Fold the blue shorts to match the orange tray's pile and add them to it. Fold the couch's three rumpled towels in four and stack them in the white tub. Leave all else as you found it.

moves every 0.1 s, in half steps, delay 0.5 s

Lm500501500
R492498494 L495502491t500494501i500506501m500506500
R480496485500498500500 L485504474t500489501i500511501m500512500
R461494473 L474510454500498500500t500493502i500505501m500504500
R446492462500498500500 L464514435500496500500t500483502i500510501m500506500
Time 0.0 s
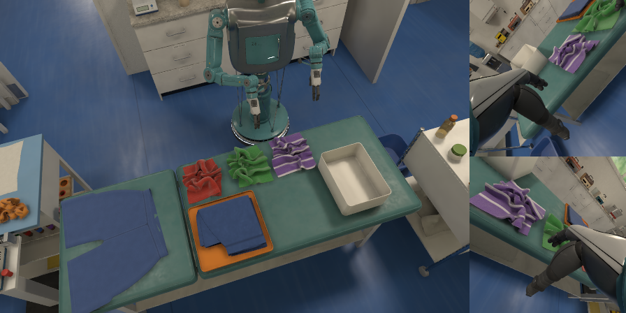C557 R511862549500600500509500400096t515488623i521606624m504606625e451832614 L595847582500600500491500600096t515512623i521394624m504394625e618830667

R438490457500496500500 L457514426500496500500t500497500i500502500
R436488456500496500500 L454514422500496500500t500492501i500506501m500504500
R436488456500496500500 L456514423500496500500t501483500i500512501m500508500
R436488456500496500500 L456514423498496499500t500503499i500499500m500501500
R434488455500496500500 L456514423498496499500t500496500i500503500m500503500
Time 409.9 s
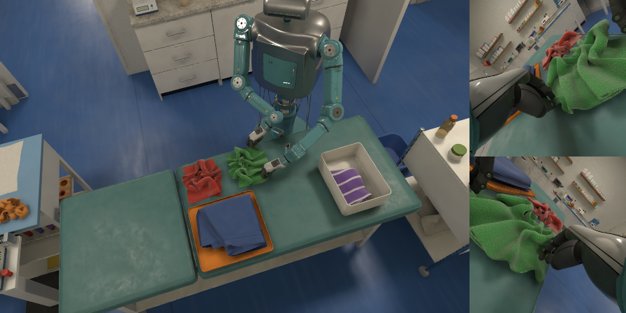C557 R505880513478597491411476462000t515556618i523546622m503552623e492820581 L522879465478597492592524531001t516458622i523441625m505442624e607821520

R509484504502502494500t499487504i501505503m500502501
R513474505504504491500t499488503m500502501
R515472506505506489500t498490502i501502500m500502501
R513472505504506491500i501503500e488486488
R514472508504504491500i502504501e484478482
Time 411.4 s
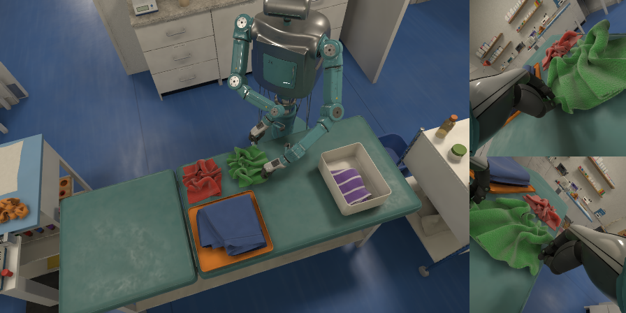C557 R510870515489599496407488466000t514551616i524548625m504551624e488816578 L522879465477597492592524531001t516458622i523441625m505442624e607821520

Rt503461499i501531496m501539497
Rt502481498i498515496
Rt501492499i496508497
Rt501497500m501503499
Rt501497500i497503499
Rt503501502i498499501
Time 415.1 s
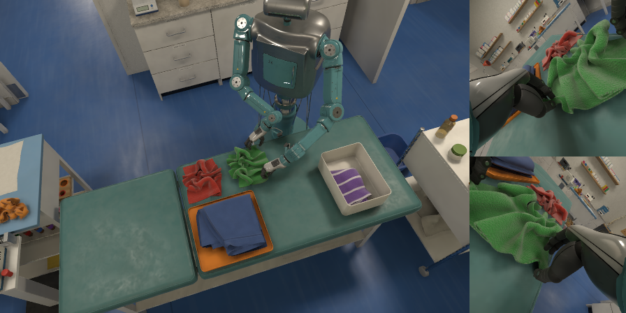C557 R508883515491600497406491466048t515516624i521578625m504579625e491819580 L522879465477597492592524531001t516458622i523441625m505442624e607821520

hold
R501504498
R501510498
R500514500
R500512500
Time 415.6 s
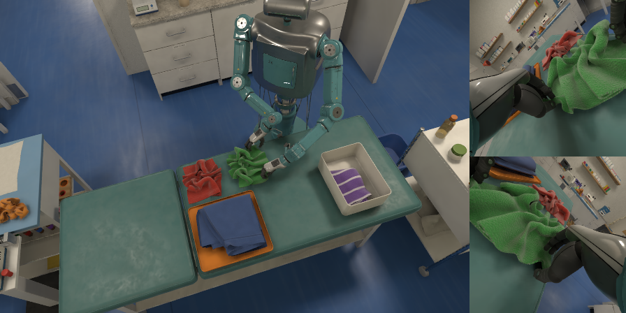C557 R508884514492600497407491465048t515516624i521578625m504579625e491819580 L522879465477597492592524531001t516458622i523441625m505442624e607821520

hold
R499508502t501499501
R499506502t501500501i500499500
Rt501506500i500496500m500498500
R499506502t501513498i500491499m500496499
R497504501t502519497i500488498m500493499
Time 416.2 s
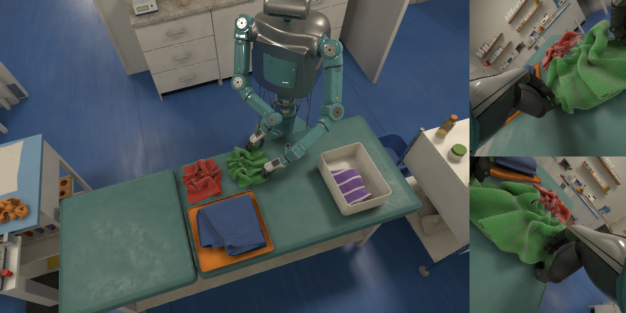C557 R508885514492600496407491465047t514516624i521578625m504579625e492819580 L522879465477597492592524531001t516458622i523441625m505442624e607821521

Rt502521496i500488498m500493499
R496502498498500504500t501514497i499491498m500493499
R496502498t500506499m500494500
R496502498499500502500t500499501i500499500
R496502498499500502500i500500501
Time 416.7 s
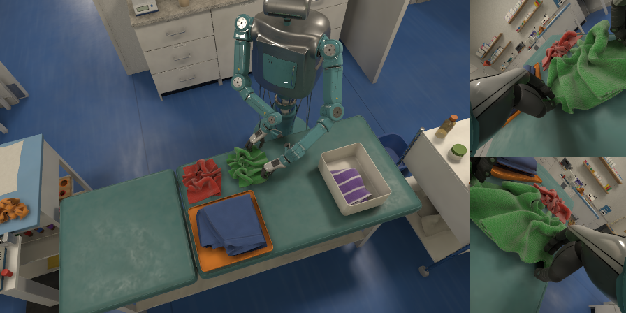C557 R508885514492600497407492465037t515522624i521572625m504576625e492819580 L522879465477597492592524531001t516458622i523441625m505442624e607821520

R496502498498500504500t500496501m500498500
R494504498t500501500i500498500m500497500
R494504498498500504500i500499500
R493504497t500509498i500495499m500496499
R493504497498500504500t501513496i500492498m500495499
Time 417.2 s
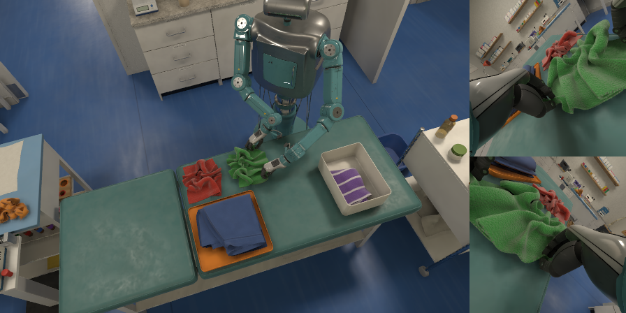C557 R507886514490599496407489465012t516538621i521562623m504568624e493819580 L522879465477597492592524531001t516458622i523441625m505442624e607821520

R492502499498500506500t502519492i500488496m500492498
R494502498498500506500t503518492i500489496
R494504498500500506500t503519491i499487495m500494498
R494504498499500508500t503520491i499486495m500494498
R494504500496500509500
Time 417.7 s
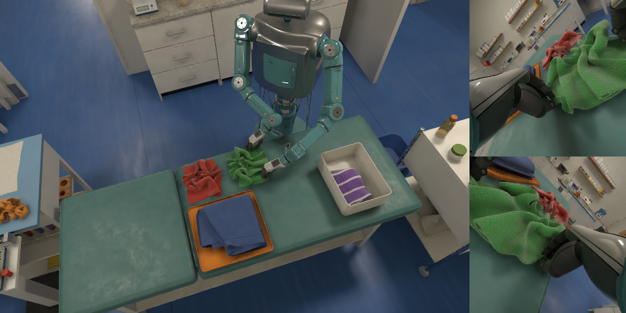C557 R506886513487599495407486465006t516539621i520558623m504563623e493819580 L522879465477597492592524531001t516458622i523441625m505442624e607821520

R494504500496502509500t503521490i499485494m500494498
R492504499495502511500t503522490
R492504499497500512500i499484494
R494504500498500510500m501495499
R492504499t504523489i501483493m501494498
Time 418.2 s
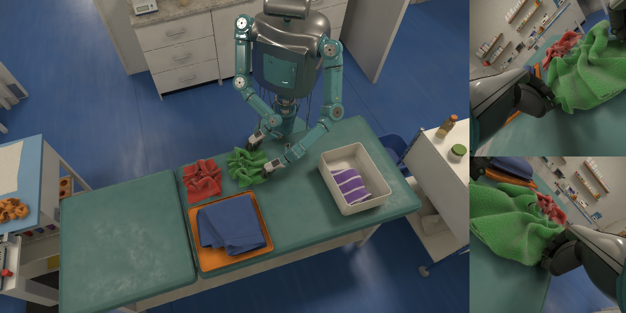C557 R505886513481598493408480466001t516541621i521556623m504557622e495819579 L522879465477597492592524531001t516458622i523441625m505442624e607821521

R491504501t504524489i501483493
Ri501482493m500494498
hold
Rt504524489
Rt504524489m501492497
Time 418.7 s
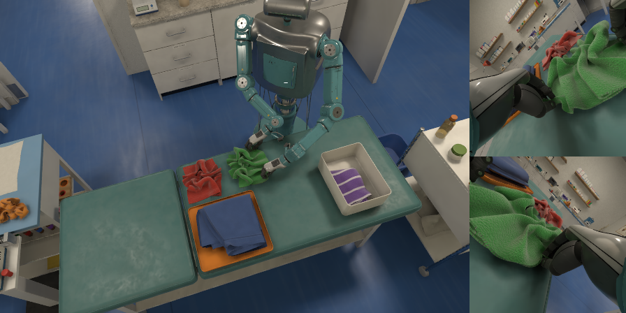C557 R504886512473596490410471467000t514541621i519556624m504556623e498819579 L522879465477597492592524531001t516458622i523441625m505442624e607821520

hold
R498502499i494485493
Rt504524488m500491496
Ri494484492
R497502501
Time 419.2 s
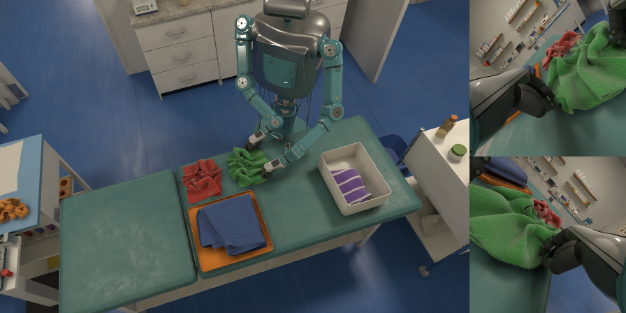C557 R503886512473596490410471467000t515544622i526553624m504556624e498819579 L522879465477597492592524531001t516458622i523441625m505442624e607821520

R497496503i495483492m500490496 L500494500
R498486504501500498500 L501488498501500498500
R500474504502500496500 L501480498
R500464504502498494500t504525488 L501474498502500496500
R500460504502498494500i493486493 L501472498502500496500
R500460504502500494500t504525487 L502472496502500496500
R502462505502500494500i493485493m502490496 L502472496502500496500
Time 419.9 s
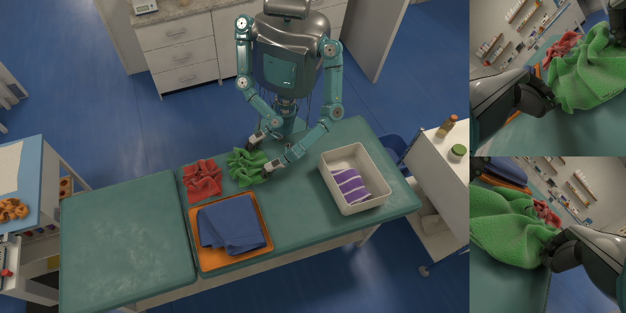C557 R503885512473596490410471467000t514544622i526552624m504556624e496819579 L522878465478597492592524531001t516458622i523441625m505442624e607820520

R502462505502500494500i495483492 L501470498
R502466505502498496500 L501474498502500496500i497521491
R500470504502498496500t505525487m500489495 L501480498
R501478503t506525487i497482491 L501486498
R499486502e492490492 L500488500t503475488
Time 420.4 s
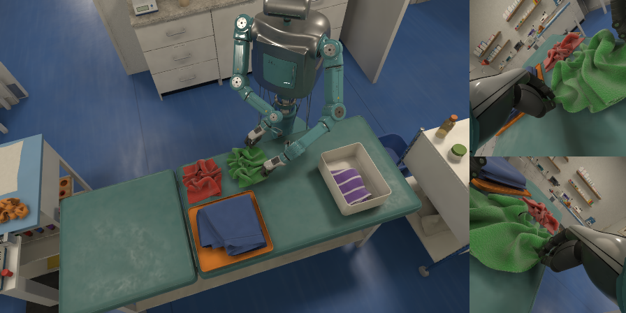C557 R503876514478597491409476466000t514545622i524552624m503555624e489818579 L522872464481598493593520532001t516458622i523441625m505442624e609818518

R500492500503502499500i498482491e496492494 L500492500
L500498500501500498500
Li497522490m500509496
hold
hold
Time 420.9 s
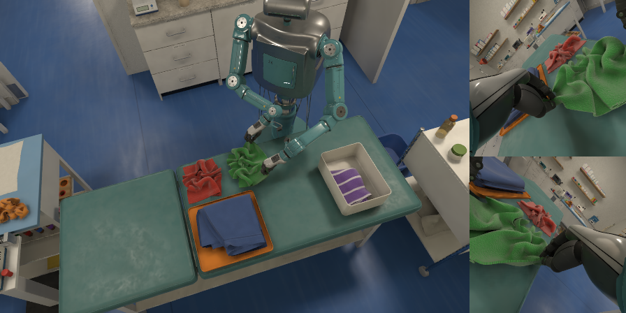C557 R504868515481598492409480464000t513545622i522552625m503556625e485816579 L523866464483598494593518532001t516458622i523441625m505442624e610816516

hold
hold
R495486502501496498500 L502486501500496500500
R489468506501494498500 L506470500501492498500
R481450509500492496500 L509452504502490496500
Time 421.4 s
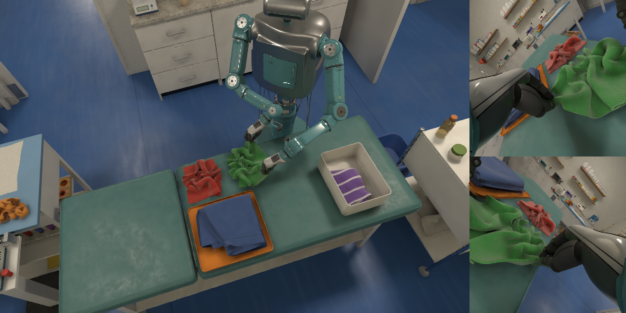C557 R504867515481598493409480465000t512545622i522552625m503556625e485816578 L523866464483598494593518532001t512457622i517440625m504442624e610816516

R475438513502490494500 L511442505502488496500
R470432514502488494500e440472503 L512436507502486496500
R468432515502488494500e432450496 L514436508502484494500
R468434515504488495500e431438493 L513438510504484495500
R467436517505488493500e435440499 L515438511504486495500
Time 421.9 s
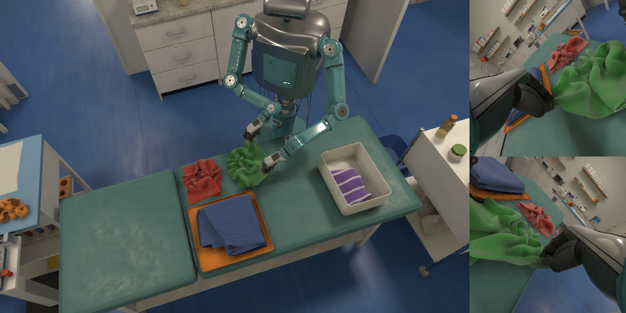C557 R502861516483598493410482461000t512545622i522552625m503556625e479815579 L524860464485599494592516536001t512457622i517441625m504442624e612815516

R464436518505488493500e442452510 L515438511502486494500
R464436519504486495500e445460518 L516438513502484496500
R462438519503482497500e441448521 L516440518503482497500
R461440521503480497500e436432523 L517442520504480495500
R458442523504480495500e436420529 L518442525504480495500
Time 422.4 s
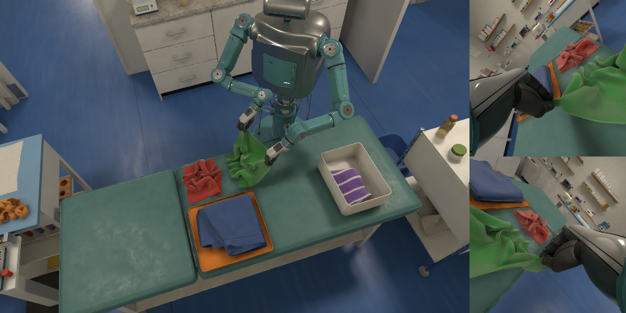C557 R494844520490599493414488451000t512545622i522552625m503556625e462803580 L528843467490599495587512549001t511458622i517441625m504442624e617811513

R457444525504482495500e439420537 L519442527504480495500
R455442525504482495500e446434547 L520442530503480497500
R455444525503480497500e451454555 L521444533503480497500
R452446526503480497500e458464558 L523446533504480495500
R452446526503480497500 L522446535504480495500
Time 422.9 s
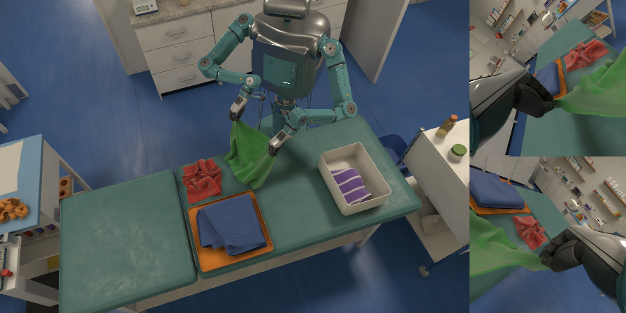C557 R484828525494600495423492437000t512545622i522552625m503556625e446788586 L532828472494600496578507563001t511458622i517441625m504442624e618807511

R452446526503478497500 L523446538503480497500
R454450526503478497500 L523450538503478497500e494470482
R458456523503480497500 L522456535503480497500e501458481
R464462519503482499500 L521462533503484497500e503458482
R472472516502486501500 L517472527501488498500e504466486
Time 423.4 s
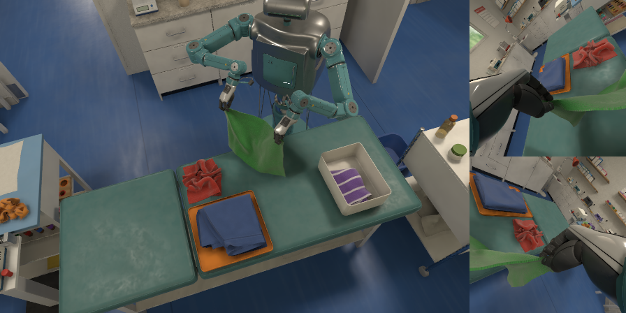C557 R472813532498600497435496424000t512545622i522552625m503556625e434775600 L538813480497600498565503576001t510458622i517441625m504442624e617803508

R480482511503492499500 L512482518501490498500e500476489
R488488504501496498500 L505490509e498486495
R496496500
hold
hold
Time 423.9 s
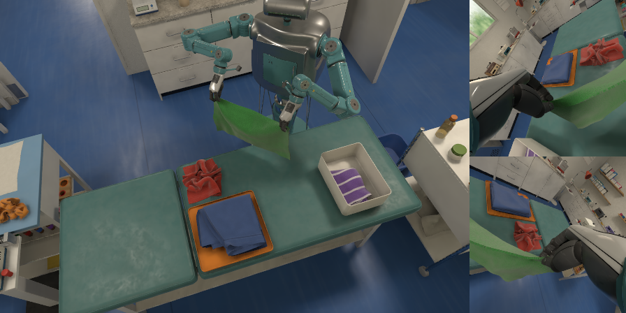C557 R462802538500600499449499414000t512545622i522552625m503556625e428769615 L544802489499600499552501586001t510458622i517441625m504442624e618794504

hold
hold
hold
hold
hold
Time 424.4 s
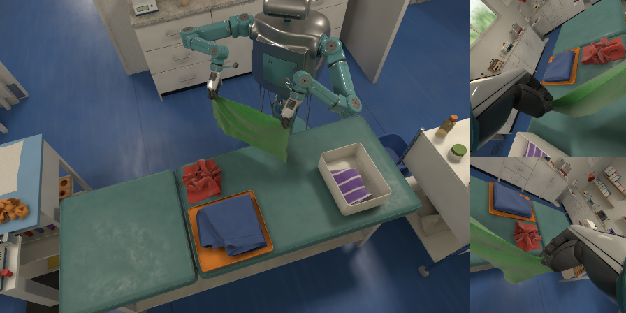C557 R460801539501600499450500413000t512545622i522552625m503556625e427768617 L545801490500600499550501587001t510458622i517441625m504442624e618793503

hold
hold
hold
hold
hold
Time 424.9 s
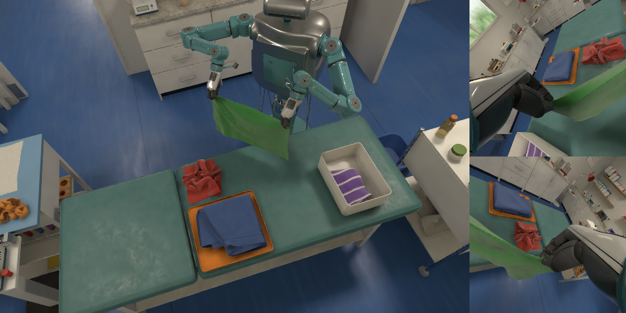C557 R460801539500600499450500413000t512545622i522552625m503556625e427768617 L545801490500600500550501587001t510458622i517442625m504442624e618793503

hold
hold
hold
B498501504
B493502512
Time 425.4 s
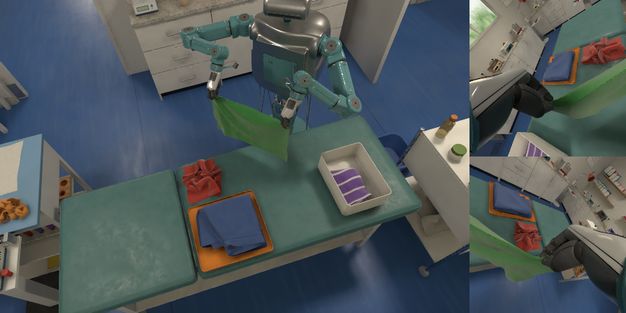C557 R460801539500600499450500413000t512545622i522552625m503556625e427768617 L545801490500600500550501587001t510458622i517442625m504442624e618793503

B487504523
L504498502 B480506535
B474507545
B469508554
B465509561
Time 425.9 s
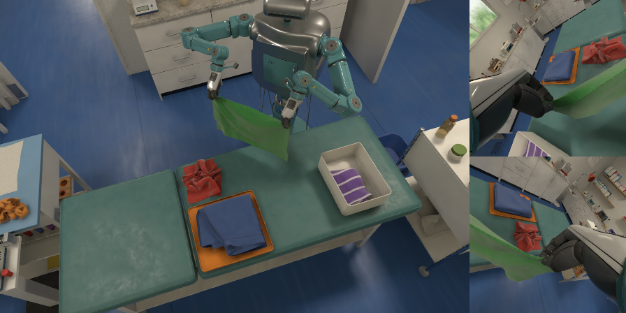C557 R462801538501600500452500413000t512545622i522552625m503556625e428768616 L547801491500600500548500588001t510458622i517442625m504442624e620793505

B461510567
B459510572
Lt509474488 B457510576
B456510578
B456510577
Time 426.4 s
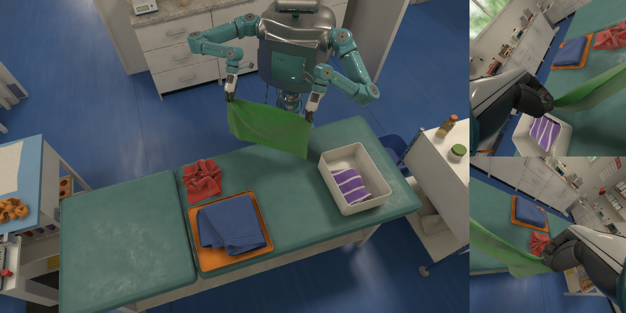C557 R489801533501600500468500405000t512545622i522552625m503556625e441768603 L581801501500600499532501595001t509458622i517442625m504442625e650793529

B457510575
R497500501 B459510572
B462510567
B466509560
B471508552
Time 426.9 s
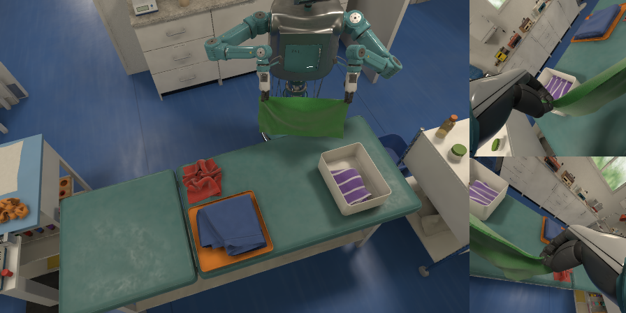C557 R532801534501600500497500400000t512545622i522552625m503555625e466768588 L629801531500600499503501600001t508458622i517442625m504441625e688793577

B476506543
B481505533
B487504522
B494502511
hold
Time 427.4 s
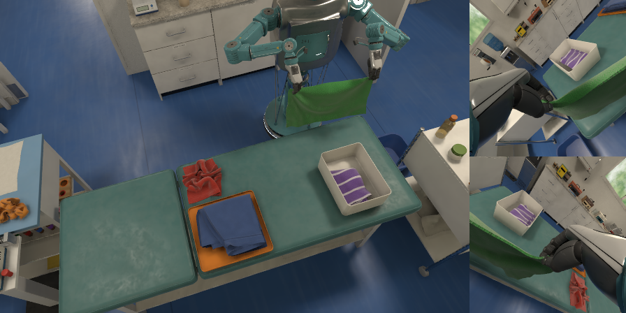C557 R567801546501600500521500402000t512545622i522552625m503555625e490768581 L662801566500600499479501598001t508458622i517443625m504441625e708793624

hold
hold
hold
hold
hold
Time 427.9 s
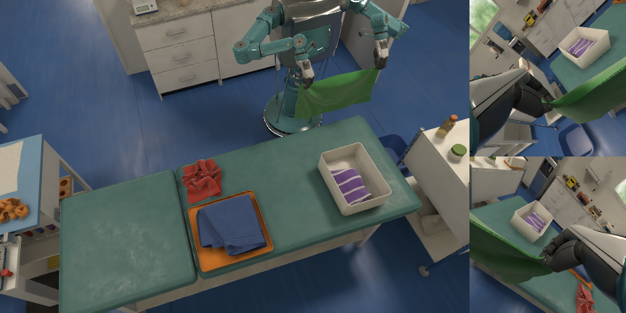C557 R576801550501600500528500404000t512545622i522552625m503555625e497768580 L670801578500600499472501596001t508458622i517443625m504441625e711793639

hold
hold
hold
R497520507 L505520509e513500521
R496540514 L508542516e524500541
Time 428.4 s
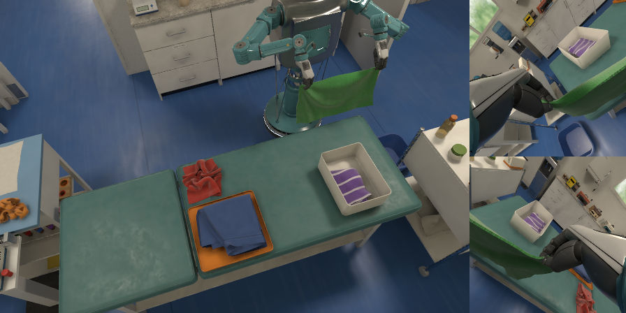C557 R576801550501600500528500404000t512545622i522552625m503555625e497768580 L670801577500600499472501596001t508458622i517443625m504441625e711793639

R495550517 L510550522e524506547
R495550517 L510550522
R493552517 L510550522502500501500
R494548515 L511548520
R496530509499500502500 L508530512
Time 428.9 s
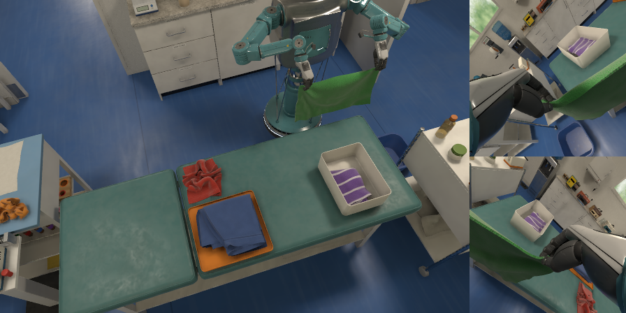C557 R576805551501600500528500404000t512545622i522552625m503555625e496770581 L671805579500600499472501596001t508458622i517443625m504441625e713793643

R497510503
hold
hold
hold
hold
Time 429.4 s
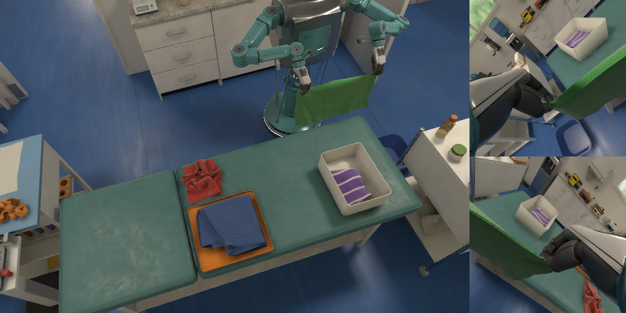C557 R575817555501600500528500404000t512545622i522552625m503555625e494776583 L673817584500600500472500596001t508458622i517443625m504441625e717796653

hold
hold
hold
hold
hold
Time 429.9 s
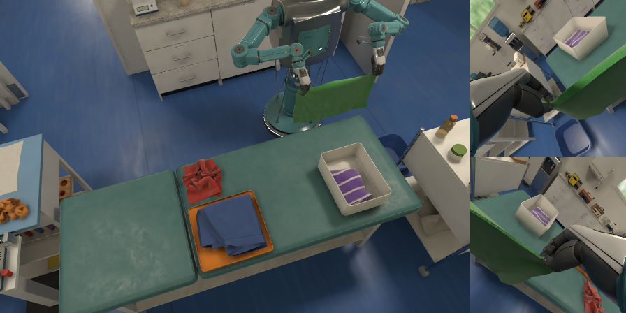C557 R575817556501600500528500404000t512545622i522552625m503555625e494776583 L673817584500600500472500596001t508458622i517443625m504441625e717796653

hold
hold
hold
R498502499 L504500500
R499512497 L503512499
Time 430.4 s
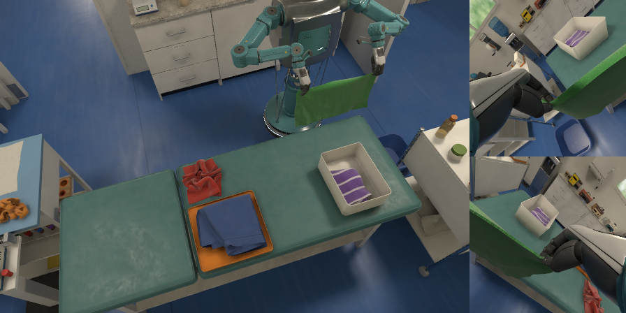C557 R575817556501600500528500404000t512545622i522552625m503555625e494776583 L673817584500600500472500596001t508458622i517443625m504441625e717796653

R499528497 L503528499
R498544495501502503500 L502544496
R499554493 L501552492
R499550491 L503550488501502498500
R501544487 L504544484
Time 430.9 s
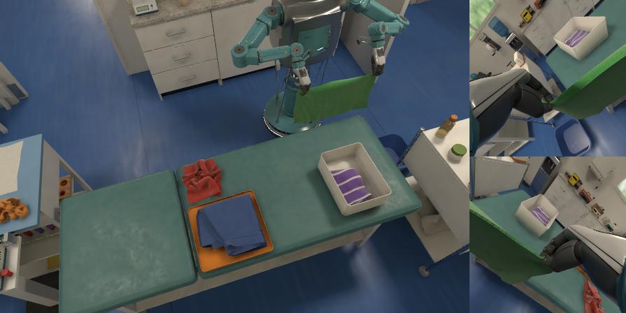C557 R575818556500600500528500404000t512545622i522552625m503555625e494776583 L673818584500600500472500596001t508458622i517443625m504441625e717797654

R504536480 L508534475498500499500
R508528471 L510528465
R511524459e515502491 L515524454
R512520451 L518520447
R512518444 L520518441
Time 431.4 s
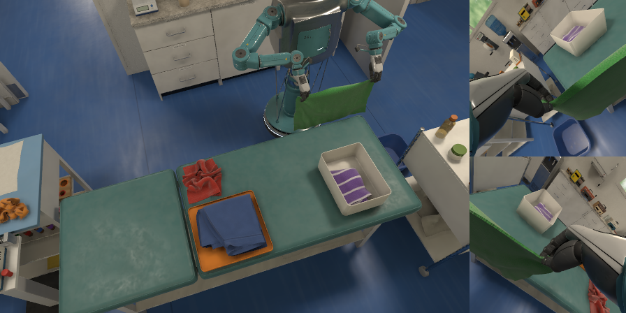C557 R575830554500600500528501404000t512545622i522552625m503555625e495782584 L673830582500600501473499596001t508458622i517443625m504441625e715801656

R512518444 L521516439
R512518446498500499500 L520516441
R513518449 L519516445
R512518451496500498500 L517516449496500498500
R511516453 L515516448494500498500
